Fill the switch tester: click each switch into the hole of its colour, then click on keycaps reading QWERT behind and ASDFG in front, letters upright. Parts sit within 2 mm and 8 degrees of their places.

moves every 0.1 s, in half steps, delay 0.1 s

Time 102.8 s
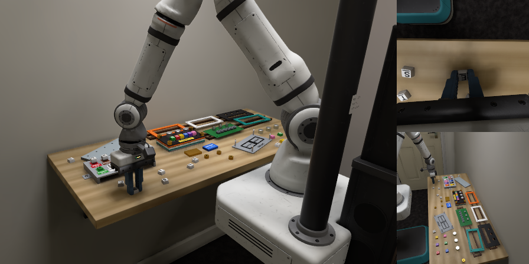C522 R462627445500600500428500431017e508487440

R487432524500502500500
R473430549500504500500
R459444575500506500500
R448468594500506500500
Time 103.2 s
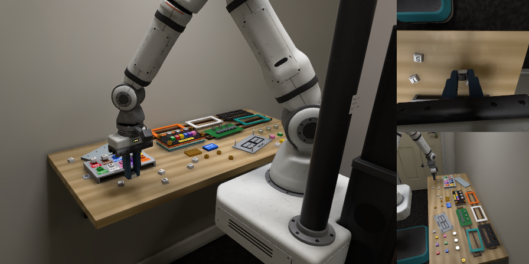C522 R459615450500600500427500432017e515482442

R443486603500506500500
R443498603500506500500
R443504603
R448512594502504499500
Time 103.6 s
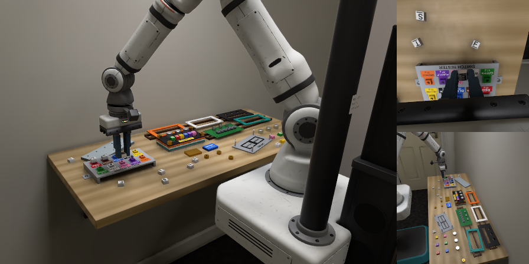C522 R448610470500600499424499435017e512486451

R456520579503506501500
R469524555503506501500
R484522528501504502500
R495516509
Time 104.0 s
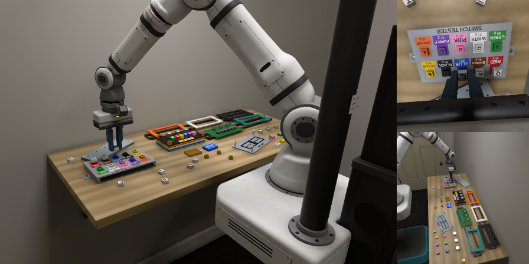C522 R439614486500600500422500438017e505494460

R500506500500502500500
hold
hold
hold
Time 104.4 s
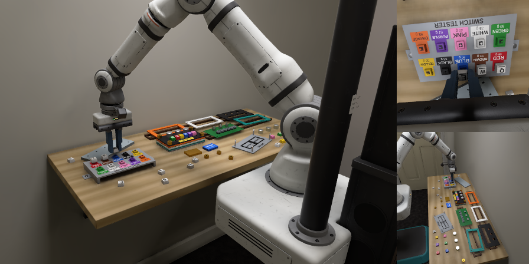C522 R438616487500600500421500439017e503496461

R500510500
R500518500
R500520500
R500514500
R500512500
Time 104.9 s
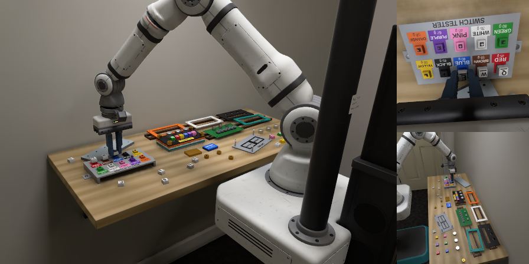C522 R438619487500600500421500439017e502497461

R500514500
R500518500
R500524500
R500526500
